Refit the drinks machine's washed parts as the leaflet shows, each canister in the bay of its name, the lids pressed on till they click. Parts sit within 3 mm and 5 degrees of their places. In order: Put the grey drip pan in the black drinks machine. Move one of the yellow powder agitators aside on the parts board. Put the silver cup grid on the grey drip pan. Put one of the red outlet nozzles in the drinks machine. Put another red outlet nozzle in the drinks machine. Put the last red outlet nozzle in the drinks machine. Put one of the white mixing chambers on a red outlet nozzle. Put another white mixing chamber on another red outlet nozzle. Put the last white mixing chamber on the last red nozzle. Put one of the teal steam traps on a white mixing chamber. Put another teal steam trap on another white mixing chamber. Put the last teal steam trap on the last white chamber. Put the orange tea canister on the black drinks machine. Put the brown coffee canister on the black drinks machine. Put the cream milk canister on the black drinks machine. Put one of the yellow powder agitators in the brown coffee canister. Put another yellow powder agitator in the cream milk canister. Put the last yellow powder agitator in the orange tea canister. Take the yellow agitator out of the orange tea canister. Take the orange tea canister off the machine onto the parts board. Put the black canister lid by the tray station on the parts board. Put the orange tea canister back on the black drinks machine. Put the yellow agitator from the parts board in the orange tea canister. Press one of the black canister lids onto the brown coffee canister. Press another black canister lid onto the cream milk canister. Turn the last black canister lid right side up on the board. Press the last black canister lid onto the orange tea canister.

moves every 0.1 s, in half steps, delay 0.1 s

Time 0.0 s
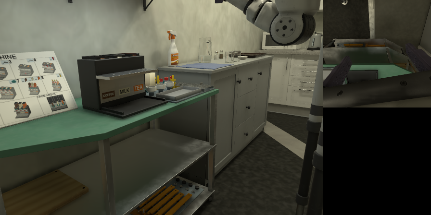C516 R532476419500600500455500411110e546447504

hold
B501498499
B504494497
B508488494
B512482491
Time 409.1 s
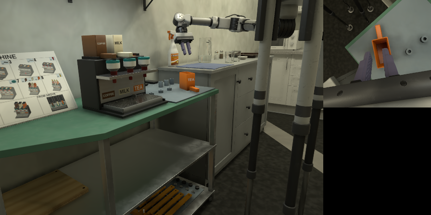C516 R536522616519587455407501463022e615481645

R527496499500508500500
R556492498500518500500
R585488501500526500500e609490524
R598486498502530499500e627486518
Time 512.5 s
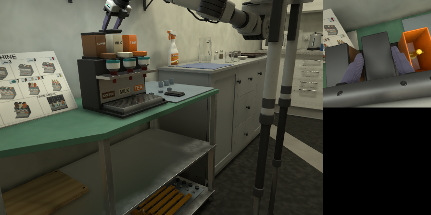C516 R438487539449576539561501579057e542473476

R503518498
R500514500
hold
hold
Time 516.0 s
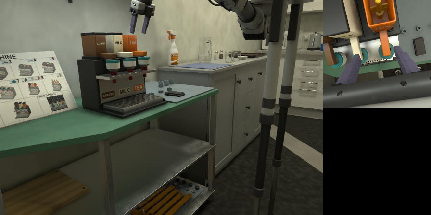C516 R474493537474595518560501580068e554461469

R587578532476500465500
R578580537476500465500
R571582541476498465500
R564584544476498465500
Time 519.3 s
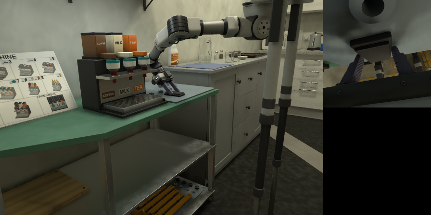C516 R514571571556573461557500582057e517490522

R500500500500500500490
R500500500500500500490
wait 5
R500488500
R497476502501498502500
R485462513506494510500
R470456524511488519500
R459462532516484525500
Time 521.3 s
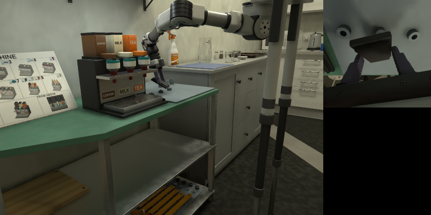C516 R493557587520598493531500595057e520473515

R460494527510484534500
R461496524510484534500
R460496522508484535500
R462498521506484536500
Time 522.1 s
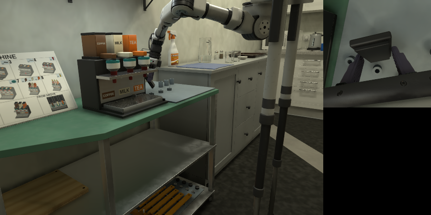C516 R477556596474596502509500600057e521465518

R466500517502484536500e494498531
R465504515499484535500
R465502515499484535500
R467502514497484536500e488520541
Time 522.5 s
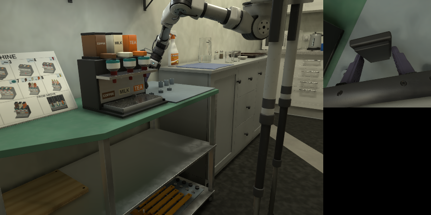C516 R468556600448585497496500600057e520465527

R468502516497484536500e485542534
R468502516497484536500e486544540
R468502513494484535500
R471502514493484536500
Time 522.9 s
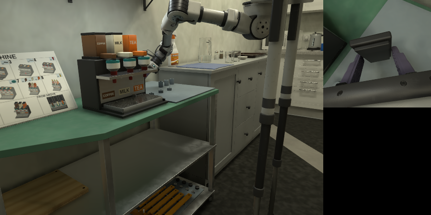C516 R462557603429569489484500599057e517472535

R471502514492484534500
R471502514492484534500
R473502513491484533500
R479500512491486528500
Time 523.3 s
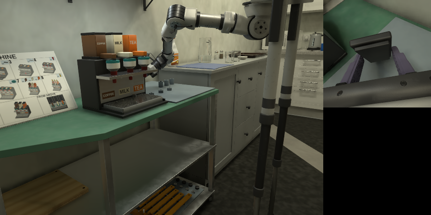C516 R455557606416549476472500596057e517480549

R484500509491490521500
R492500502495494512500
hold
hold
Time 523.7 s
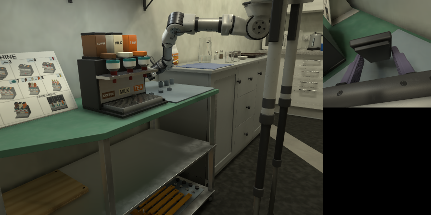C516 R453557608412536468466500594057e517483555

hold
R501514502502502499500
R502526503501502497500
R503532501
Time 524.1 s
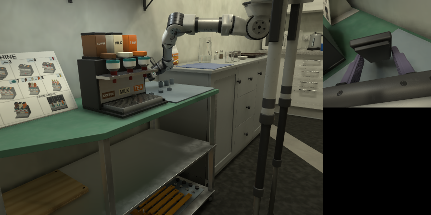C516 R453559608412537469467500594057e517485555

R503526501
R500514500
hold
R500508500
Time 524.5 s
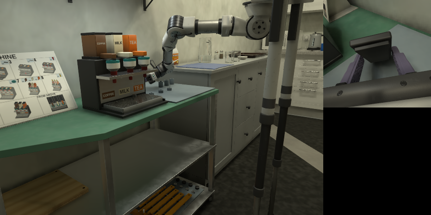C516 R453562608412536469467500594057e517487556

hold
R501508502501500497507
R504508503503500489500
R506510503505500484500
R511510503507502480500
R512508505506502478507
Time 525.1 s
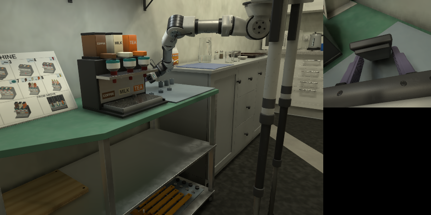C516 R454563608415544470467500594058e517486554

R509508504508500477500
R509508504508500477500
R509510504507500480500
R509510504507500480500
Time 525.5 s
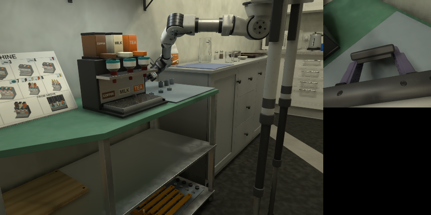C516 R456564609422556472467500594058e517485551

R509512504507500480500
R509512504509500479500
R508514502509500479500
R506514503509500479500
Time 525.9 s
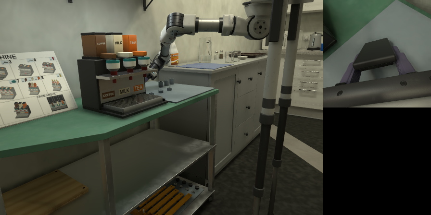C516 R458565610430567475467500594058e516484548

R505514502508500477500
R505514502508502477500
R504512503507500480500
R505512502508500482500
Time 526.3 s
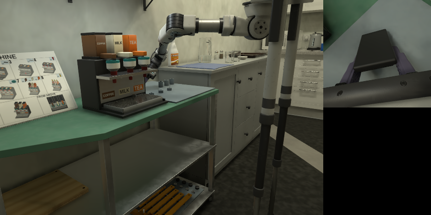C516 R459568610442579479467500594058e516486544

R503512501508500482500
R503512501505500481500
R504510503505500481500
R504508503507500484500
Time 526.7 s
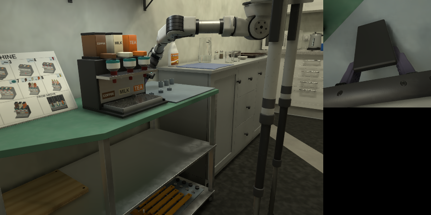C516 R460570610453587483467500594058e516488542

R501506502504500491500
R500502500
hold
hold
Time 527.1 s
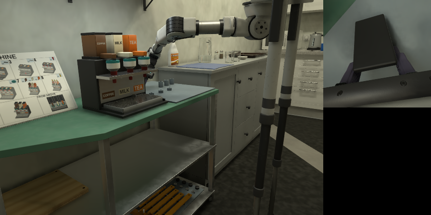C516 R460571610457589485467500594058e516488541

hold
hold
R499502498
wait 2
R499500498
hold
R500500500500500500522
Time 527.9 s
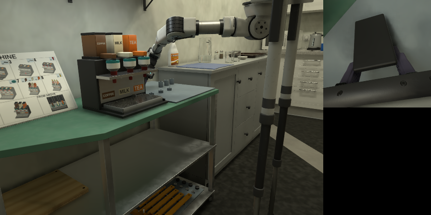C516 R460571610457589485467500594058e516488541

hold
hold
hold
hold
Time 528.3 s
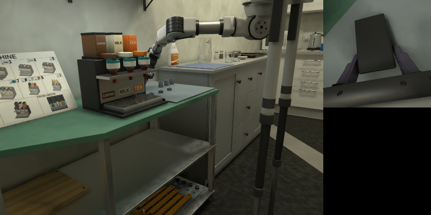C516 R460571610456589485467500594073e516488541

hold
hold
hold
R494498497498500505500
R488496495497500511500
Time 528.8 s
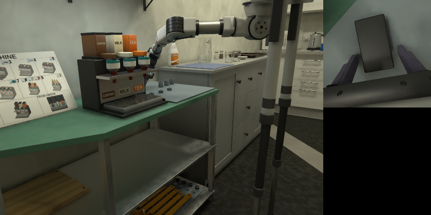C516 R460571610455588484467500594080e516488541

R485494494496502514500
R485494494494502515500
R484494493495500516500
R484494493495500516500e500490509
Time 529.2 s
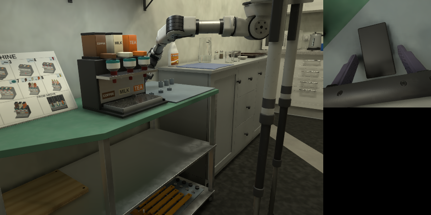C516 R457570609446582482467500595080e516487542

R485492494494500515500e501486511
R486494496495500512500
R492498498498500508500
hold
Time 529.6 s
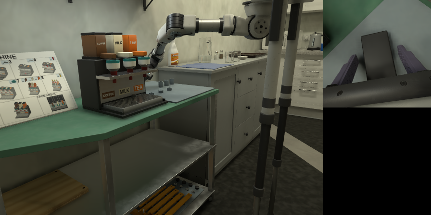C516 R454569608439577479468500595080e516485543

hold
R500498500500500500460
R500500500500500500460
R500500500500500500460
